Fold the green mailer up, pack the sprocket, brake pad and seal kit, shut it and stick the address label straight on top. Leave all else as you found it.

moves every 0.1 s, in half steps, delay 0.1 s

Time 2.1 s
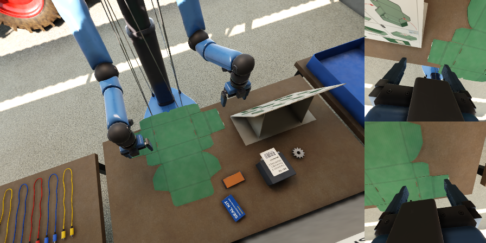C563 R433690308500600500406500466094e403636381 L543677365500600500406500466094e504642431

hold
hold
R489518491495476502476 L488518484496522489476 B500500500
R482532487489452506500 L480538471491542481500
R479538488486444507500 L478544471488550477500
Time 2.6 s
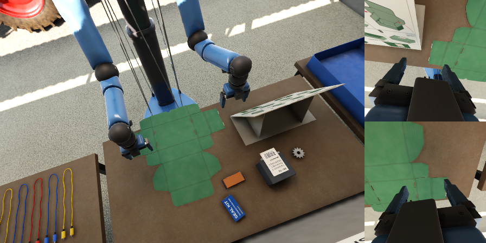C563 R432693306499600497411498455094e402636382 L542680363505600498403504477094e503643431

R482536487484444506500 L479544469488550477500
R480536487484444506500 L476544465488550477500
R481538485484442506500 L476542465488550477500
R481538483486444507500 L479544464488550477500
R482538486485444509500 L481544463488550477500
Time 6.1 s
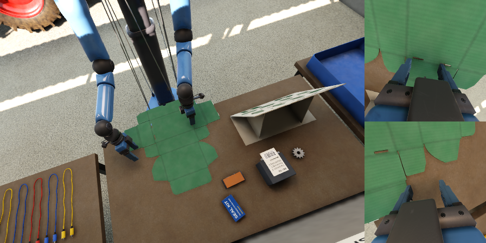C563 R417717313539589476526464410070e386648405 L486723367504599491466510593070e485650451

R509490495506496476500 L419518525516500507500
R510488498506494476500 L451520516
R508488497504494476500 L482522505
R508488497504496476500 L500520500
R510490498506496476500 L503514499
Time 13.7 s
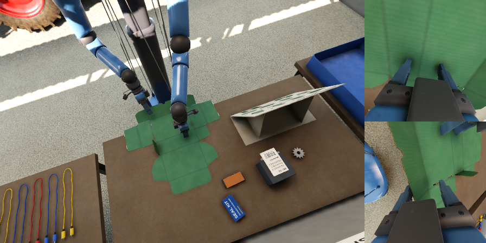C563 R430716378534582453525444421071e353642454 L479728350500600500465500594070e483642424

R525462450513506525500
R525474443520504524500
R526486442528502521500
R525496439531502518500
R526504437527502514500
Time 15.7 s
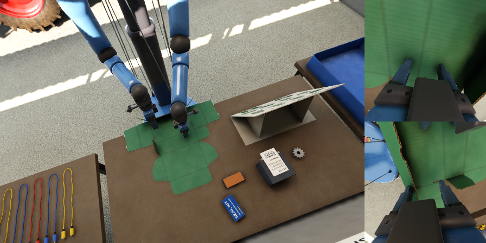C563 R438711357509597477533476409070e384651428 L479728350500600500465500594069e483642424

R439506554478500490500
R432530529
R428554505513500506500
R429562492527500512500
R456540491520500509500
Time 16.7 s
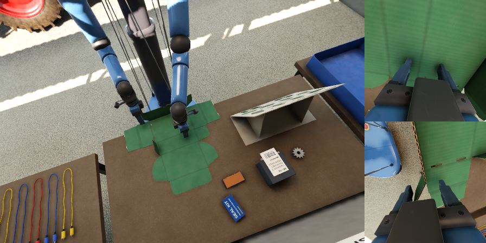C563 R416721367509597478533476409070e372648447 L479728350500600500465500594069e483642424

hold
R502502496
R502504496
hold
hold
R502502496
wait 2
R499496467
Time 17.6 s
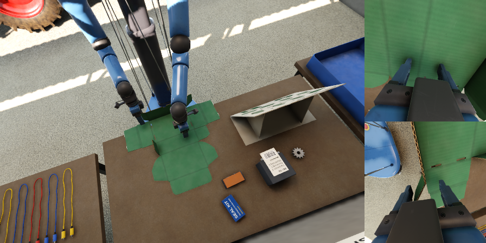C563 R416721367509597478533476409070e372649447 L479728350500600500465500594069e483642424

R497490437502500501500
R506492428507500503500
R517498433515498507500
R529500441518498508500
R542502449520500509500
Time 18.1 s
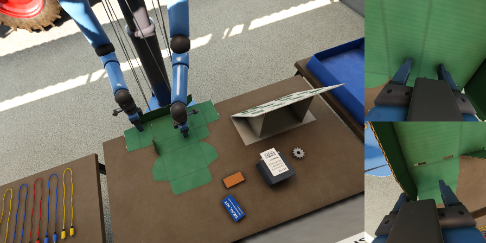C563 R417719354507598483534482408070e380651435 L479728350500600500465500594069e483642424

R556504463520500509500
R564504478518500508500
R566506499514502504500
R564508513
R555514529502500501500
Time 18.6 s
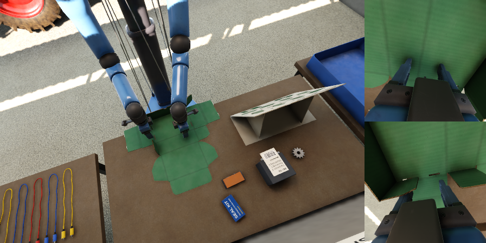C563 R434720347500600500535500406070e393650413 L479728350500600500465500594069e483642424

R546518540
R530518542
R517518536
R511522520
R506526507
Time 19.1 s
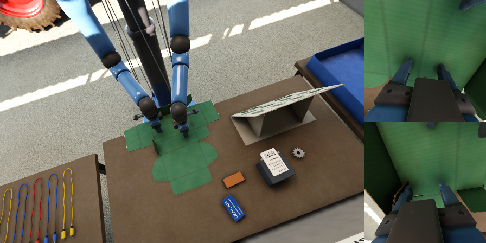C563 R442724356500600500535500406070e393650416 L479728350500600500465500594069e483642424

R503524499
R502520496
R502516496
R502518496
R501520498
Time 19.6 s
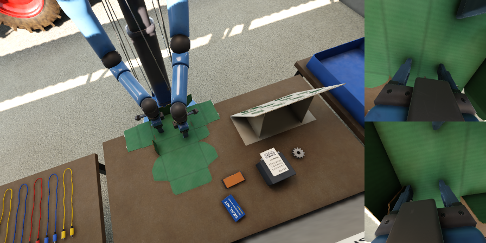C563 R443728358500600500535500406069e393650416 L479728350500600500465500594069e483641424

hold
hold
L512488508502496501476
L526456511503490503500
L540440504507474510500
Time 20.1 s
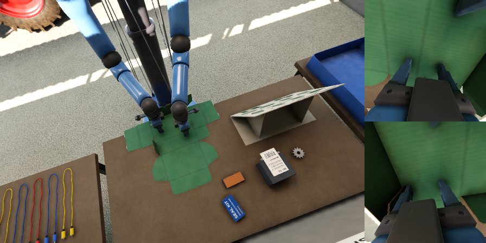C563 R443728358500600500535500406069e393650416 L481725351500600501463499593069e483642425

L545448507512460516500
L550454505515450520500
L550458505518448519500
R501518498498500499500 L551460503520448520500
R501518498496500498500 L551464503519448522500
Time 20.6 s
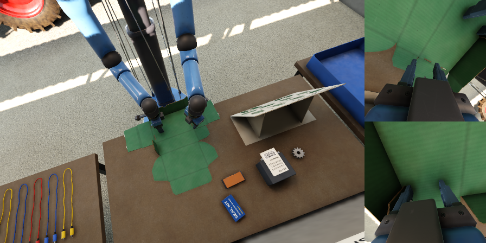C563 R443728358500600500535500406069e393650416 L493711354482598509430480569045e490642426

R502518496487500494500 L551472503517446521500
R501516498476500489500 L551476503517446521500
R501514498468500488500 L551480503517448521500
R502514496464500486500 L550484500518448519500
R502514496464500486500 L547490499518450519500
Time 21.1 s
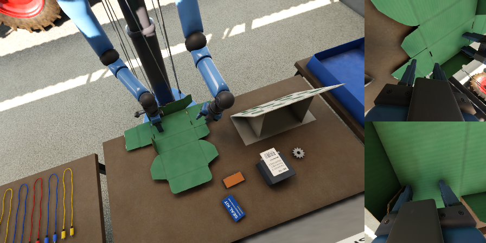C563 R443727358507598481534480408070e386651425 L508703355456589509412455517045e503638422

R502514495464500486500 L541498496514456517500
R502514495464500486500 L520518494510470511500
R502514495466500487500 L499536488506482505500
R503514493474500489500 L482540487503492503500
R504516491482500492500 L474532489
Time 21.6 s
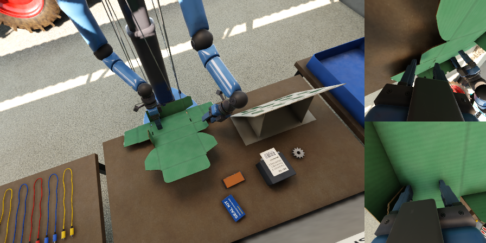C563 R443725359515588456531453417070e377651434 L512707355446584503416446491045e508636420

R504518491489500495500 L474508495
L475484502
L473470501
L469470497500500500500
L464486488492500499500
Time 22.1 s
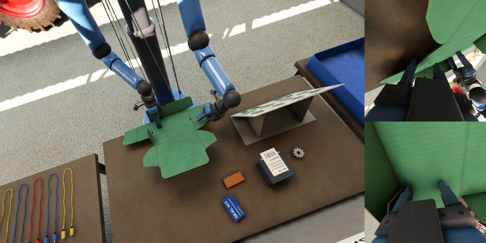C563 R443725359517586452530449420070e374651436 L505704355446584503416446491046e504639423

L464502482485500495500
L478506486488500497500
L491506491
hold
L502504495
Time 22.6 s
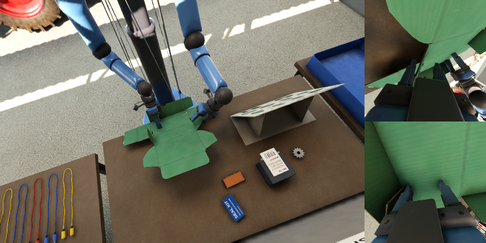C563 R443725359517586452530449419069e375651435 L498703353448585496415448495046e499642428

hold
hold
L503504493
L504506491
L504506491
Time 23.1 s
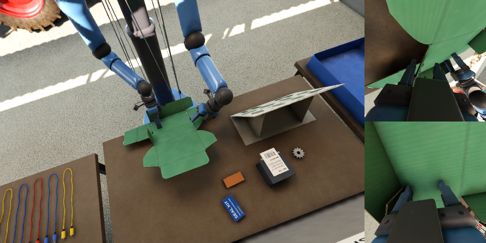C563 R443725359517586452530449420069e374651435 L499703353448585496415448495046e500642428

hold
L502504495
hold
L502504496500500500460
L502502496500500500460
L502502495500500500460
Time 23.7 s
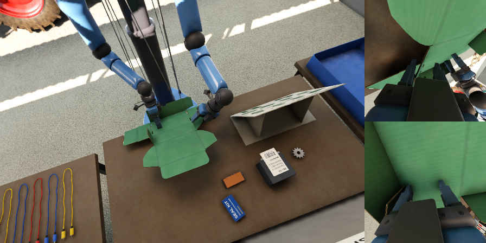C563 R443725359517586452530449420069e374651436 L499704353448585496415448495046e500642427

hold
L502504495502500501466
hold
hold
hold
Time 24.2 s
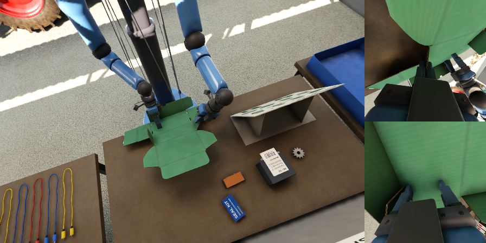C563 R443725359517586452530449420069e374651435 L499704352448585496415448495007e500642427

L502504496498500499500
R504524486514500504500 L502518495485498493500
R504530486536500512500 L504538491466498487500
R504532486545502516500 L503548493455498482500
R504532491545502516500 L499550497454498481500
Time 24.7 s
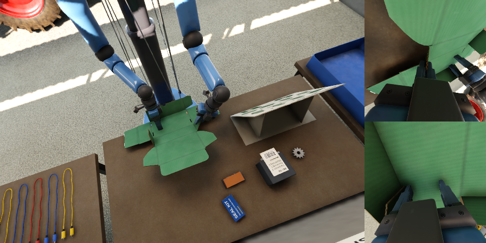C563 R443726358509596474534472410070e383651428 L499710352455587478411456506007e496646437

R503530493540502513500 L496546505454498481500
R502528495534502513500 L496542509454500481500
R502524496519502506500 L494530513456500480500
R501520498506502501500 L494518513460500482500
R500516500 L494516513463500484500
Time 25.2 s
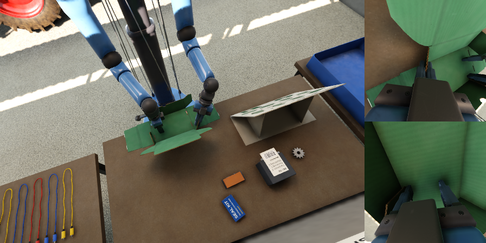C563 R443728357500600500535500406069e394650416 L498717354468577444405474519007e488651455

R502512501500500500500 L494518513465500485500
R515502500 L495518511473500486500
R532492501 L497518507481500489500
R547482497501504498500 L498518505486500492500
R551478494499510497500 L498518505488500492500
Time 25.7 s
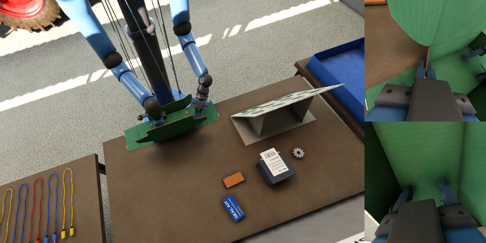C563 R448727358500600500535500406070e395650415 L497717357475560424403491524007e483651469

R528464491498526495500 L498518504494498495500
R497442488499544493500
R478434486497554492500
R474436484497556492500 L500516500503500497500
R473448486497556492500
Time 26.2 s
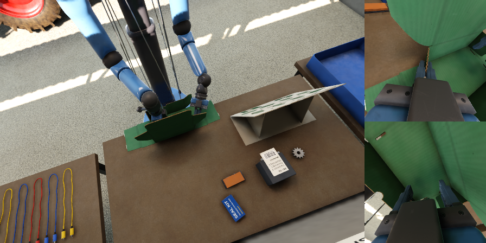C563 R449711355506600496494496400070e393650417 L497718358477556420403495525007e482651471

R476462485495556491500
R476478485495558491500
R474490484497558492500
R473494486498556490500
R473496486498556490500 L501514498
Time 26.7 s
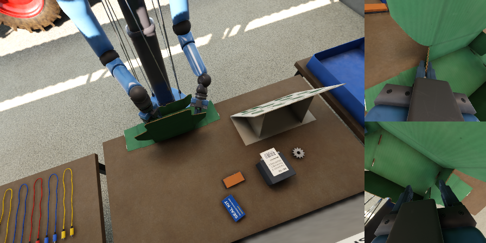C563 R442705352510599488443496418070e388651422 L497718358477555420403495525007e482651471

R474496484497558492500
R472496485495558491500
R475502487495554491500
R477510488497548492500
R484536493498534495500
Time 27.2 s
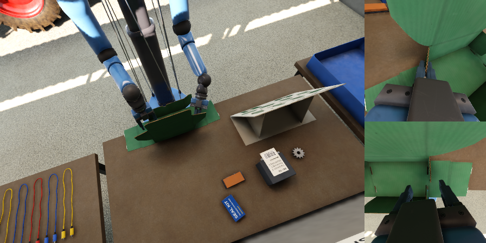C563 R435704349510597479411499453070e384651426 L497718358477556420403495525007e482651471

R489564500499518497500
R495574502500506500500
R499566502
R503540499
R501516498
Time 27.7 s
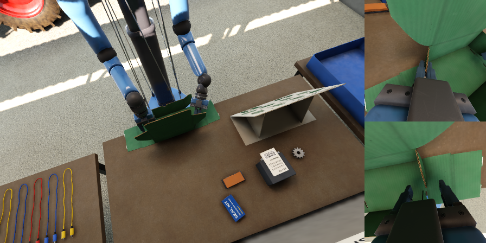C563 R433720349509597477406500465070e383651428 L497718358477556420403495525007e482651471

R501502498
hold
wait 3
R503500499
hold
hold
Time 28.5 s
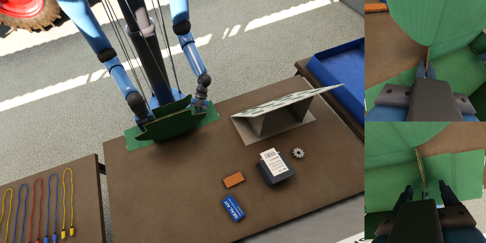C563 R433720349509597477406501465070e383651428 L497718358477556420403495525007e482651471

R501502498500502500460
R501502498500502500460
R501500498500502500460
R503500499500500500460
R503502499502500501460
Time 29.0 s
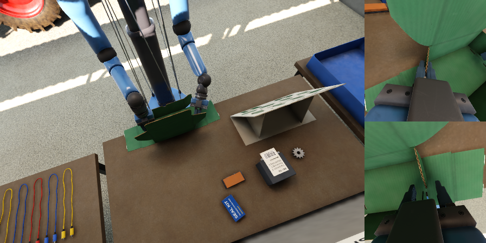C563 R433720349509597477406501466044e383651428 L497718358477556420403495525007e482651471

R501502498502500501463
R502500496500500500500
hold
R501502498
hold
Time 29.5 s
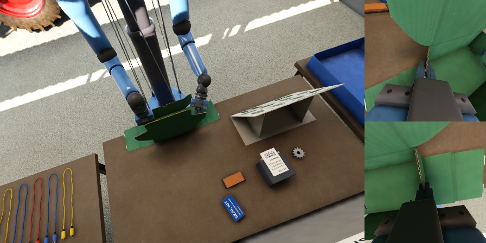C563 R433720349509597477406500466003e384651428 L497718358477556420403495525007e482651471

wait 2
R502510496500500500505
R503518493
R505526489
R504534486
R505544485
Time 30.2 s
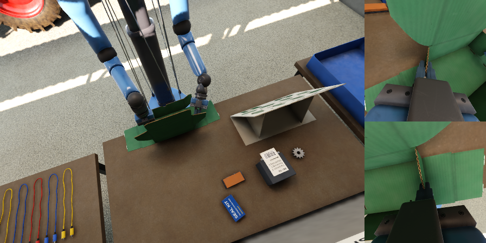C563 R433720349509597477406500466002e384651427 L497718358477556420403495525007e482651470

R502550486
R500544489502500501505
R500544491502500501505
R501534494
R501528498
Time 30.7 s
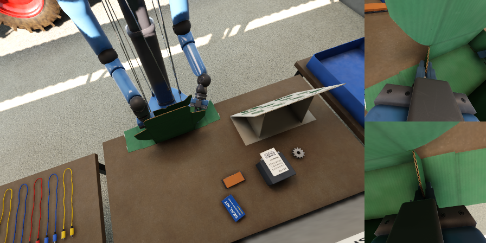C563 R434727347509597477406500466007e385651425 L497719358478556420403497525007e482651471

R501524498
hold
hold
R500512500 L501504498501500503500
R498502504 L500502500
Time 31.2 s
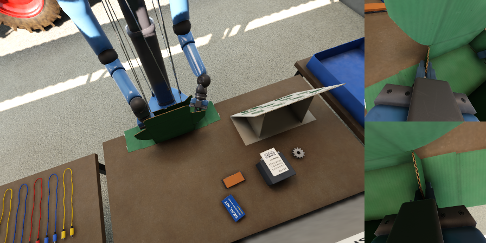C563 R434727347509597477406500466007e386651424 L497719358478556420403497525007e482651470

R496502514500502500500 L496502509500500500500
R492504523 L492502518
R491508520 L492504518501500503500
R495514511 L495504511503500503500
R498518504 L498506504503500503500
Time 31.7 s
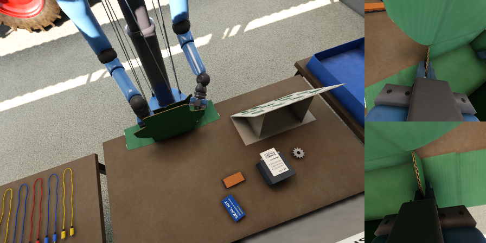C563 R433727350509597477406500467007e384651427 L496719360478556420403497525007e481651473

R497522503 L498506499503500503500
R497524503
hold
hold
R497524503502500501490 L488508501510490502540
L479510504517480501540
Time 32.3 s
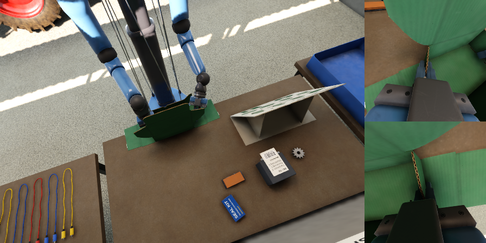C563 R433727350509597476406500467007e384651427 L496719361479557420403497524007e481651473

L472510505520478500540
L473504501521476498535
L475500498520476500500
L477500498519474502500
L479500497517472501500
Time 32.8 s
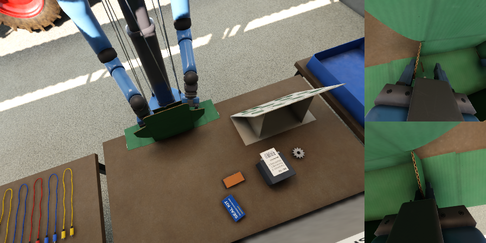C563 R433727350509597476406500466006e384651427 L489720362496570429400495501050e483650478

L476500494520470504500
L471498487525462509500
L464498477527462512500
L459500464524476515500
L462500457517492516500
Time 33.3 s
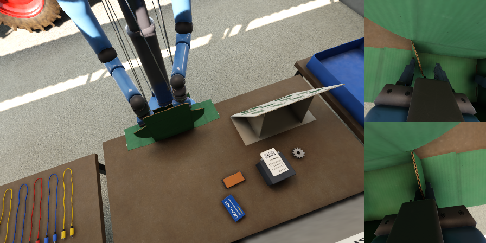C563 R433727350509597476406500466006e384651427 L481720360510584446405492470050e485651470

L476500456511500514500
L488500464507502510500
L495500478
L497500497
L499494513502500501500
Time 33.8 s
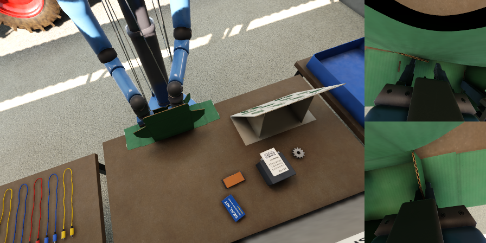C563 R433727350508597477406500467006e384651427 L475719352503588452406487468050e484651457

L499486537
L499472567507500499500
L502458589512500497500
L509446598520498494500
L515446603527498492500
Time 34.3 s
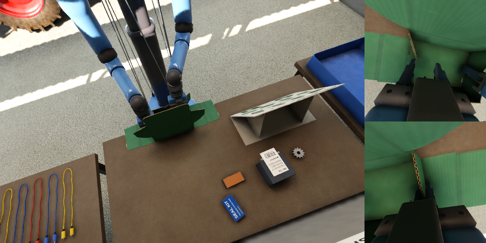C563 R433727350508597477406500466006e384651427 L476711369505591459406490467050e485651469

L522456604527498494500
L525474607519498496500
L530498610
L532518606
L530530594
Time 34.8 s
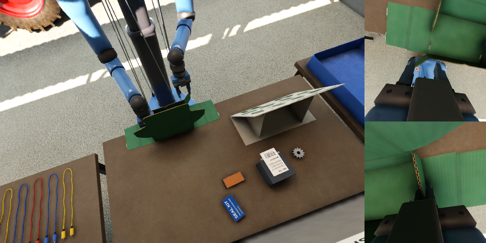C563 R433727350508597477406500466006e384651427 L483704398509596474406499465050e488648490

L528542565
L524562520
L526566481
L539542461
L549518454504500500500
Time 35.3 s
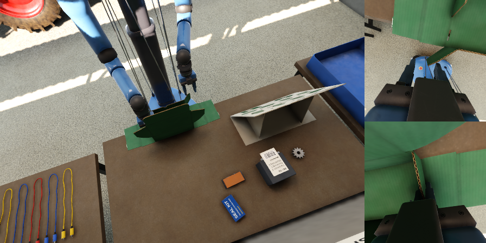C563 R433727350508597478406500466006e384651426 L490718407509596474406499465050e485644501

L548506447506500501500
L539500441507500503500
L525500434511500505500
L505504430515500505500
L482504433517500505500
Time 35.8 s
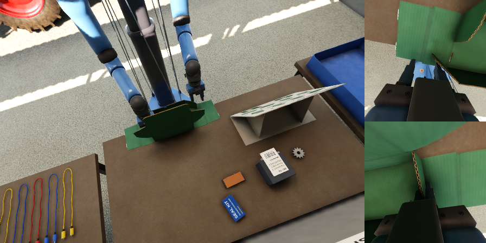C563 R433727350508597478406500467006e384651426 L500719392507598481406499465050e481649483

L463504440515500505500
L448506450515500505500
L438510466515500507500
L436510487515500507500
L441510504513500506500
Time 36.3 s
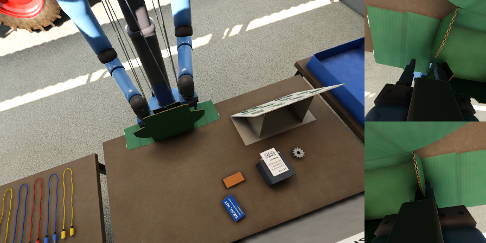C563 R433727350508597478406500466006e384651426 L487721379502600495406500465050e485651462

L454508515509500504500
L469506515
L485504509
L503500497
L530496483496500498500
